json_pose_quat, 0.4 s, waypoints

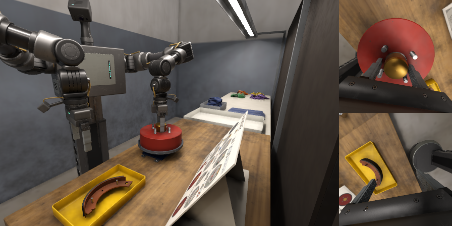R 478 -200 172, 0 0 -100, -100 -1 0, 110. L 477 165 136, 1 0 -100, 87 -49 0, 70. Base. Camera 1054 -337 425, -69 67 -27, 69 72 2
{"right": {"position": [0.478, -0.200, 0.172], "rotation": [0.001, 0.712, -0.702, 0.000], "gripper": 0.110}, "left": {"position": [0.477, 0.165, 0.136], "rotation": [0.001, 0.865, 0.503, 0.002], "gripper": 0.070}, "base": [0.000, 0.000, 0.000]}

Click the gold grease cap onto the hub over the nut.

{"right": {"position": [0.479, -0.199, 0.172]}, "left": {"position": [0.477, 0.166, 0.180], "rotation": [0.000, 0.864, 0.503, 0.002]}}
